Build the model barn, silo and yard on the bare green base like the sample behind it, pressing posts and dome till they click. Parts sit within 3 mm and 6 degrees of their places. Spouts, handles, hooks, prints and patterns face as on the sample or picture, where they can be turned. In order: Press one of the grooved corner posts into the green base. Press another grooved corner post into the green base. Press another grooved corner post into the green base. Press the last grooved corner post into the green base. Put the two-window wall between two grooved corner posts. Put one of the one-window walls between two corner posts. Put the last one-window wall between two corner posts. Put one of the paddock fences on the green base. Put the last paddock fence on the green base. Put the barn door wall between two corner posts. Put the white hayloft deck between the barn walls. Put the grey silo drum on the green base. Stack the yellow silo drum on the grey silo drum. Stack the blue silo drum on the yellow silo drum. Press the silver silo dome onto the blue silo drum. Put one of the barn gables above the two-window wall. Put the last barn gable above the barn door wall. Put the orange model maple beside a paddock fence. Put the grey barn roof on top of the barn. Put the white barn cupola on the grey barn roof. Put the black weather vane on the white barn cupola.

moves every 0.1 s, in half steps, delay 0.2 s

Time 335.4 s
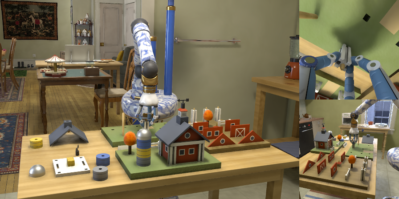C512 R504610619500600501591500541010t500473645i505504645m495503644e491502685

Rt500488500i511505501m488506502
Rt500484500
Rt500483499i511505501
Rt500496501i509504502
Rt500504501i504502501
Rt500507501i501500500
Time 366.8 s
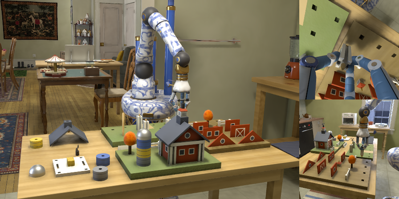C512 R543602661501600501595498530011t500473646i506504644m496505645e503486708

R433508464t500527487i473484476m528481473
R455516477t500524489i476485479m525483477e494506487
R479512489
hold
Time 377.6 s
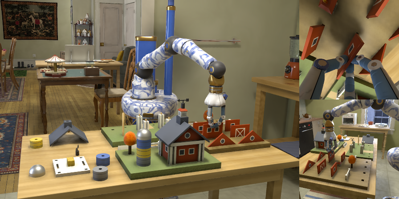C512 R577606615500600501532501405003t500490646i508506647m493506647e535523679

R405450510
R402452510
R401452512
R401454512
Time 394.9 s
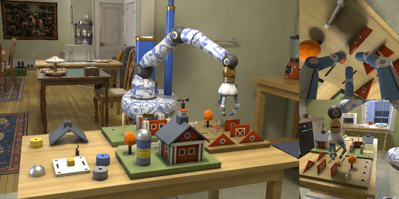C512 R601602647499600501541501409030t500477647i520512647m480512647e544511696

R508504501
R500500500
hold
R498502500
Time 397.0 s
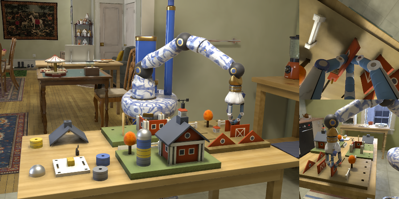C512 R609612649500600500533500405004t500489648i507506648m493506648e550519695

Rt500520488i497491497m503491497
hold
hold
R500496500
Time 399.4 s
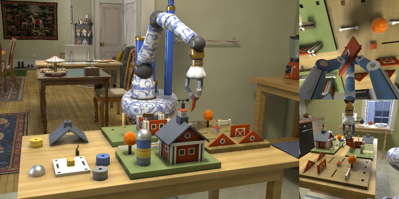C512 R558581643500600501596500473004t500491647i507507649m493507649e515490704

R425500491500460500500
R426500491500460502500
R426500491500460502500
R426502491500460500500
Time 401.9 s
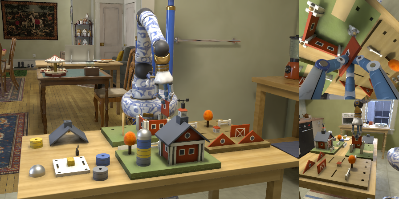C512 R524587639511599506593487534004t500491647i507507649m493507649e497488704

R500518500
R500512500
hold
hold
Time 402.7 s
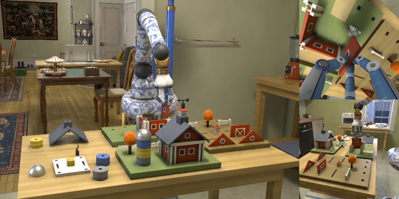C512 R524592639511599506593487534004t500491647i507507649m493507649e497489702

R500558502
R500542500
R500522500
hold
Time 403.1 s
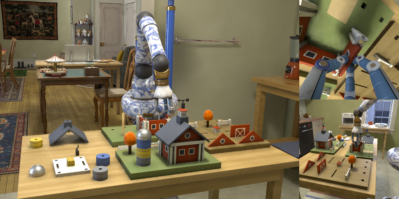C512 R524605639511599506593487534004t500491647i507507649m493507649e497493696

hold
Rt500490500i508505501m492505501
Rt500489497i509505499m491505499
Rt500489497i509505499m491505499
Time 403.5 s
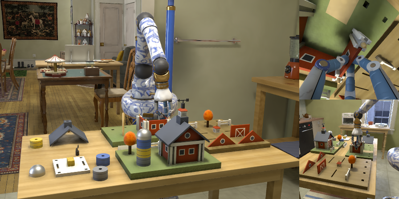C512 R524607639511599506593487534004t500491647i507508649m493508649e497494694

Rt500486499i509504500m490505500
Rt500493502i505501500m494501500
Rt500498502i503499499
Rt500503502m499498499
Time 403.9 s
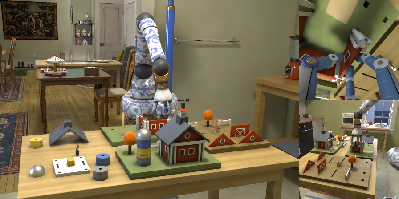C512 R524608639511599506593487534030t500475644i518513648m482514648e497494694

hold
hold
hold
R498478500t500501500i500499500m500499500
R500458502
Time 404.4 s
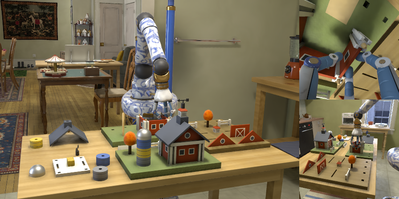C512 R524608639511599506593487534030t500477647i519512647m480512647e497494694

R509450505500512502500
R521458509502526502500
R527474512503534505500
R529488512503538505500
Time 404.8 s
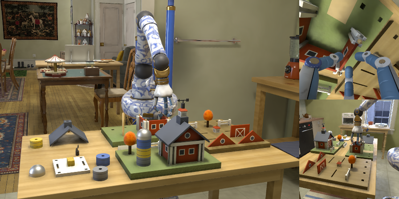C512 R524601639511599505594488532029t500478647i519511647m480511647e497491698

R529498512503538505500
R528502514503538505500
R528504514503538505500
R528504514501540504500
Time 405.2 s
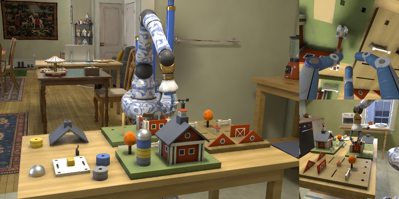C512 R530598642509599505599491506028t500478647i519511647m480511647e501490701

R529506512501540504500
R528508514502538502500
R526512514502538502500
R526512514501538504500
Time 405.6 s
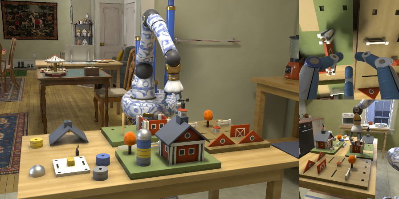C512 R536599644507600504597494477028t500478647i519511647m480511647e506489703

R529512512501538504500
R530514513499538504500
R528514514499540504500
R528514516500540502500
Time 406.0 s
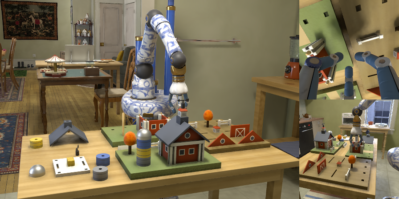C512 R542601647505600503588497452028t500478647i519511647m480511647e510490703

R528514514500540502500
R528514514500538502500
R529514512499538504500
R529514512499538504500
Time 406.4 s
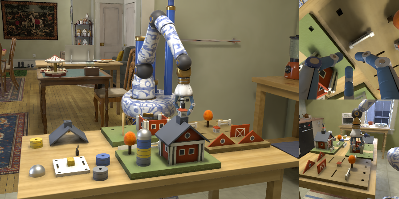C512 R548604650503600502570499429028t500478647i519511647m480511647e515491704

R528514514500538502500
R526514514500538502500
R521518511500530502500
R515520508500520502500
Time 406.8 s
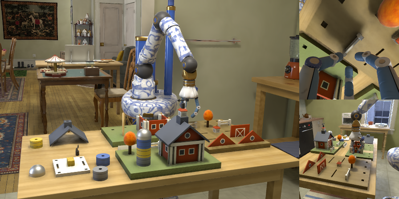C512 R554607653501600501548500412028t500478647i519511647m480511647e520492704

R508514503500510500500
R502506502500504500500
hold
hold
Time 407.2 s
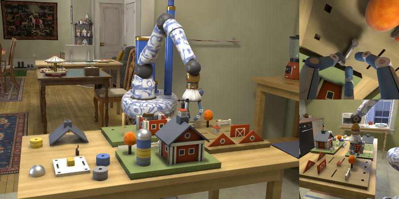C512 R557611654500600501533501406028t500478647i519511647m480511647e524494704

R502514500
R502530500
R502538500
R500536502
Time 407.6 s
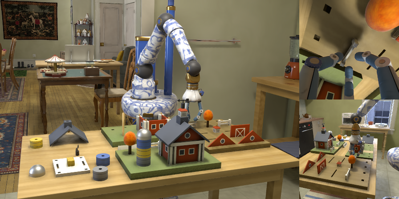C512 R557611654500600501533501405028t500478647i519511647m480511647e525494703

R500524500
hold
R500500500
hold
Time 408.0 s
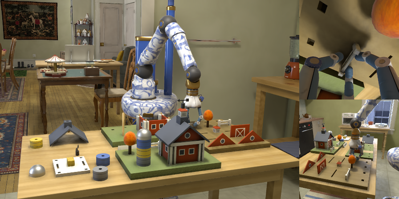C512 R557619655500600501533501406028t500478647i519511647m480511647e527497700

Rt500509500i491495500m509496500
Rt500516499i490494500m511494500
Ri489494499m512494499
Ri492496498m508495498
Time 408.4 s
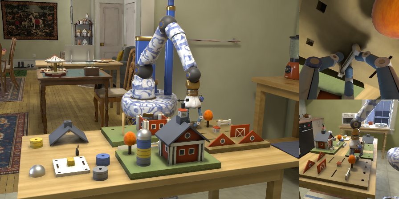C512 R557619655500600501533501406025t500480647i518510647m482510647e527497700

Rt500508498i489493496m510493496
Rt500511496i486490493m513490493
Rt500514494i486488492m515488491
Rt500517491i486486489m515486488
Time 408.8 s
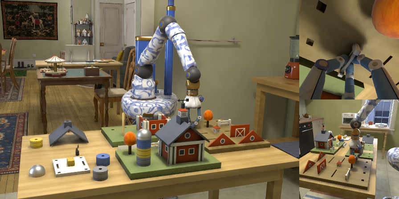C512 R557619655500600501533501406005t500490647i508506647m492506647e527497700

Rt500519488i486485487m515485487
Rt500521485i488484488m514484487
hold
hold
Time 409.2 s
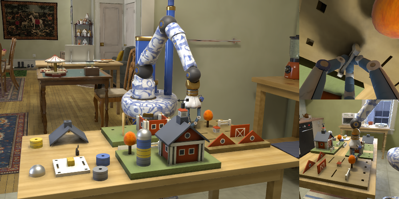C512 R557619655500600501533501406001t500491648i506505647m494505647e527497700

hold
R500496500
R500490500
R500476500
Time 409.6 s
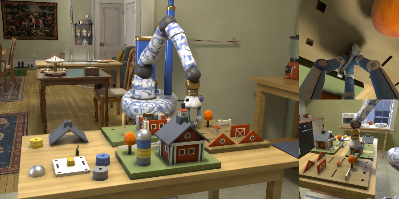C512 R557619654500600501533501406000t500490646i506505646m494505646e527497700

R496460499
R478440501
R456428500
R436424499
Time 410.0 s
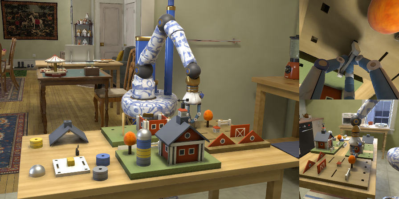C512 R557613654500600501533501406000t500490646i506504646m494504646e526495702

R426426497
R422428497500498500500
R417434498
R409450499
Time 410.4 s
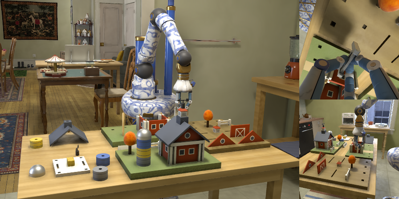C512 R543598654500600500533500406000t500490646i506504646m494504646e515487711

R401468498
R395488497
R393504496
R397522497
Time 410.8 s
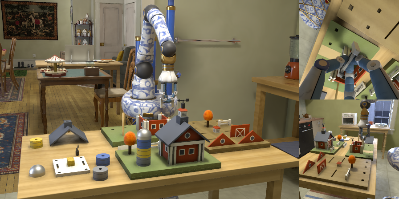C512 R524588654501600500534500406000t500490646i506504646m494504646e505482719

R401538498500498502500
R407552498
R411558497
R415562498e493516450
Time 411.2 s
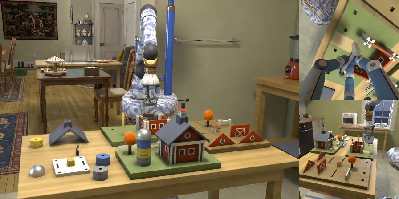C512 R503594654501600500534500406000t500490646i506504646m494504646e501482719

R419562498
R441554499
R464544501500500502500
R486524500
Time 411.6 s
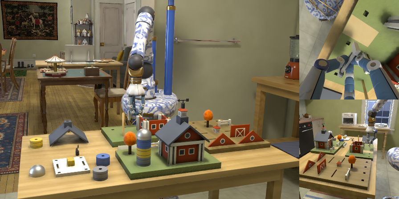C512 R486607653501600500534500406000t500490646i506504646m494504646e498485709

R496508499
hold
hold
R500508500
R500518500
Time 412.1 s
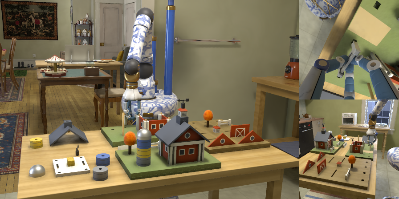C512 R483612653500600500535500406000t500490646i506504646m494504646e497487704

R500522500
R500520500
R502512502
R502504500
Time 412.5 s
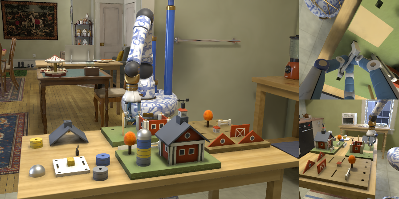C512 R483615653500600500534500406000t500490646i506504646m494504646e497489702

R500500500
hold
R500502500
R500508500
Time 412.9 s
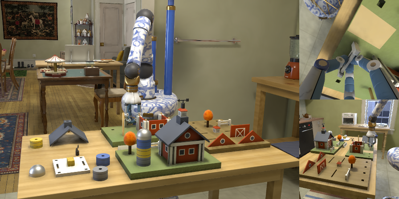C512 R483616653500600500535500406000t500490646i506504646m494504646e497489701

R500514500
R500518500
R500516500
hold
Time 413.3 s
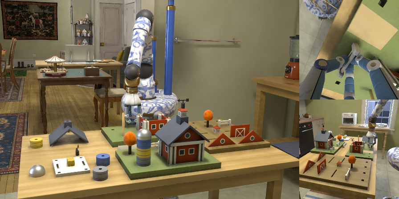C512 R483618653500600500535500406000t500490646i506504646m494504646e496490700

R500502500t500505499i499498499m501498499
Rt500507498i499497498m501497498
R500502500t500511497i498496497m502495497
Rt500515495i497493496m504493496
Rt500517493i495490495m505490495
Rt500503496i506500498m494500498
Rt500490497i511502499m489502499
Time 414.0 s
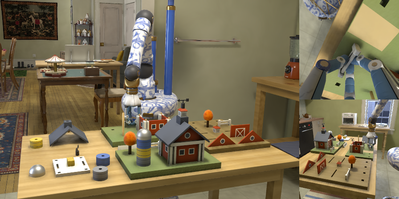C512 R483619653500600500534500406002t500491648i507506646m493506646e496490699

Rt500490497i511502499m489501499
Rt500489496i510503498m489502498
Rt500490500i506504501m494504501
Rt500495502i502503502m498503502
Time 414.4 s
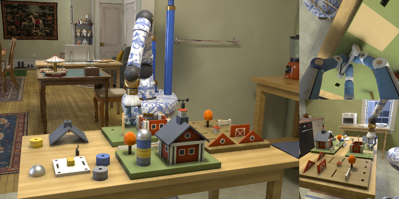C512 R483619653500600500535500406017t500485645i515508645m485507645e496491699

Rt500500504i499501503m501502503
Rt500502502
Rt500502501
Rt500501500m501499500
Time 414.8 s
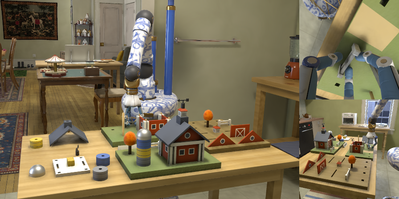C512 R483619653500600500534500406030t500477646i520511646m480511646e496491699

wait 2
R500490500
R500482500
R500470500
R504462501
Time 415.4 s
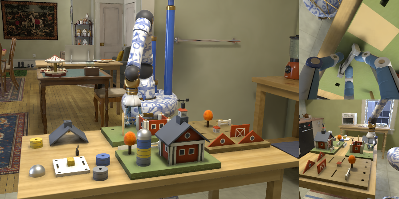C512 R483619653500600500535500406026t500479647i518511647m482510647e496490699

R526446504
R551434508
R581438512
R597452514500500498500
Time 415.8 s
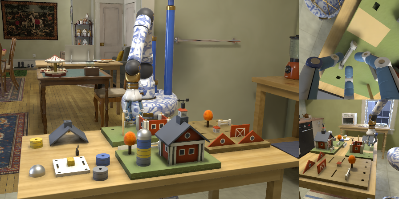C512 R485610653500600500534500406026t500479647i518511647m482510647e497487706

R607460516
R609460516
R611464516
R611472516
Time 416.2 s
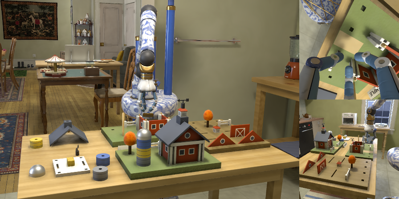C512 R504599656500600500534500406026t500479647i518511647m482510647e502483717

R613482517
R615492517500502498500
R615496517
R613498517
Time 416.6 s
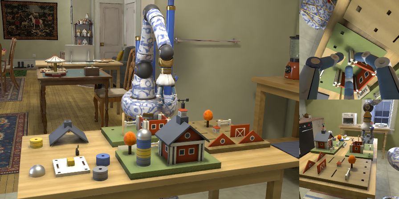C512 R527593659500600500534500406026t500479647i518511647m482510647e506482721

R615498517
R615500517
R615498517
R613498517
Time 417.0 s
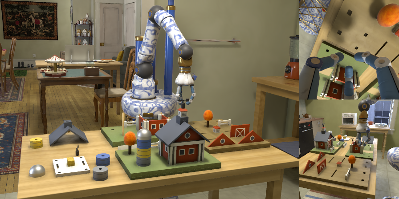C512 R551593663500600500534500406026t500479647i518511647m482510647e514484718

R615498517502500500500
R613502517
R609514516500502498500
R603530515e568542490
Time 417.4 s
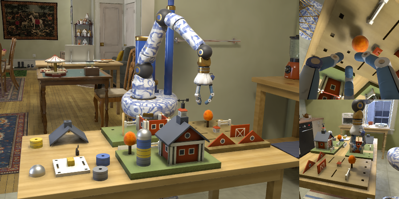C512 R575592666499600500533501406026t500479647i518511647m482510647e525489714

R589556513
R573576511
R547576507
R526560504
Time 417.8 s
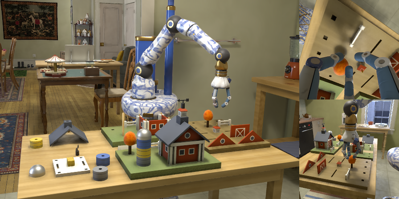C512 R596598669499600501533501405026t500479647i518511647m482510647e539498711

R508534501
hold
hold
hold
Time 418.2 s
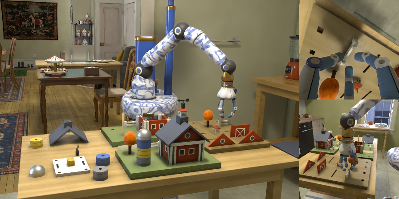C512 R603611670500600501533501405026t500479647i518511647m482510647e547505708

R502514500
R504530501
R504540501
R502538500
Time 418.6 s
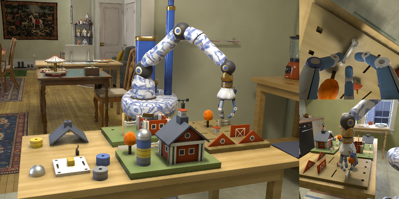C512 R603611670500600501533501405026t500479647i518511647m482510647e547505708

R500524502
hold
R498500500
hold
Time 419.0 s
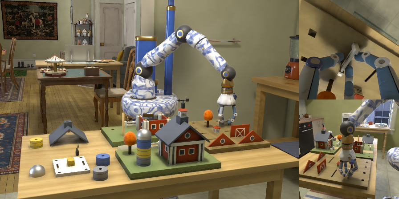C512 R604619670500600501533501405026t500479647i518511647m482510647e550509707

hold
hold
Rt500515499i490494500m511494500
hold
Ri489493498m511494498
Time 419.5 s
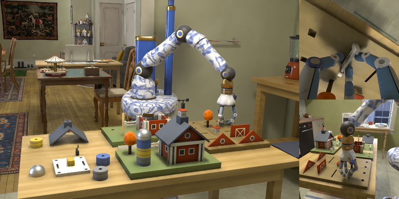C512 R604619670500600501533501405026t500479647i518511647m482510647e550509707

Rt500507498i491495497m508495497
Rt500510496i488492495m511492495
Rt500513494i486490493
Rt500516492i486488492
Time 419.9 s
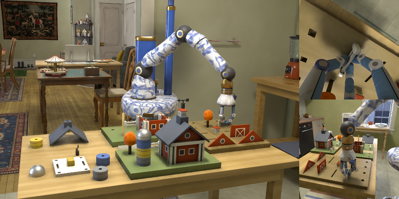C512 R604619670500600501533501405005t500490647i509506647m491506647e550509707

Rt500518489i486486489
Rt500520487i487484488
Rt500522485i490483489m508493495
hold
